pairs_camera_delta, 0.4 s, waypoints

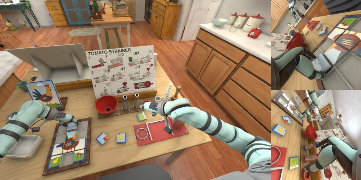R 57 110 564, -9 41 91, -88 -46 12, 46, tips 12 -1 105, 13 79 105, 5 37 62. L -372 204 642, 0 69 73, -97 17 -16, 31, tips 12 -10 104, 13 -69 105, 5 -38 53. Base. Camera 644, 1 -69 -72

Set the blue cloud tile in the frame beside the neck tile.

R: position x=+0 y=+0 z=+0 grip=-1 thumb thumb_x=+0 thumb_y=+0 thumb_z=+0 index index_x=+0 index_y=+0 index_z=+0 middle middle_x=+0 middle_y=+0 middle_z=+0 | L: position x=-1 y=+7 z=+7 rotation rx=-0.5 ry=-0.2 rz=-0.3 grip=-15 thumb thumb_x=+1 thumb_y=-12 thumb_z=-1 index index_x=+1 index_y=+10 index_z=-1 middle middle_x=+0 middle_y=+0 middle_z=+0 | base forward=+0 left=+0 turn_left=+0.0
